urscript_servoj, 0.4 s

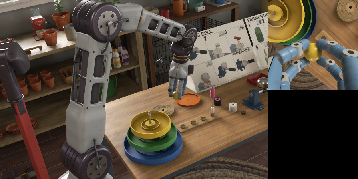R joints 8 13 107 9 65 -32, 764 -31 199, -5 14 -99, 94 34 0, 10, tips 19 -13 145, 18 13 146, -18 13 146, -18 -14 146. Torso joints 351. Base. Camera -135 -679 835, 63 62 -48, 65 -75 -12
servoj([0.1403, 0.2193, 1.8629, 0.1486, 1.1312, -0.5504])
rq_move(234)
set_thumb([0.019, -0.013, 0.145])
set_index([0.018, 0.013, 0.146])
set_middle([-0.018, 0.013, 0.146])
set_ring([-0.018, -0.014, 0.146])
set_torso([0.351])
set_base([0.000, 0.000, 0.0000])

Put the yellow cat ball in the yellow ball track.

servoj([0.0390, -0.0172, 2.1441, 0.2795, 1.0814, -0.3334])
rq_move(254)
set_thumb([0.018, -0.005, 0.142])
set_index([0.018, 0.000, 0.140])
set_middle([-0.018, 0.000, 0.140])
set_ring([-0.018, 0.001, 0.140])
